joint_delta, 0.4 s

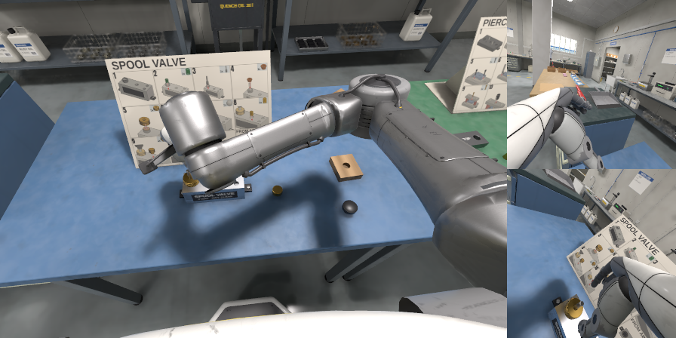R joints 72 23 -77 127 37 -93 83, 477 120 138, 2 -3 -100, 86 51 0, 43, tips 12 10 133, 16 92 135, 7 47 80, -11 44 71. L joints -29 81 58 144 -135 98 -57, 412 515 330, 75 6 -66, -7 -98 -17, 104, tips 9 10 133, 25 -112 135, 6 -113 135, -11 -113 131. Torso joints 738. Base. Head -6 54. Camera 127 -4 577, 58 -6 -81, -10 -100 0

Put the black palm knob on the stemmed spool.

R499597511549537626330501t500500501i500500500m500500500r500500501 L500500500500500501501500 B500500500 E501500
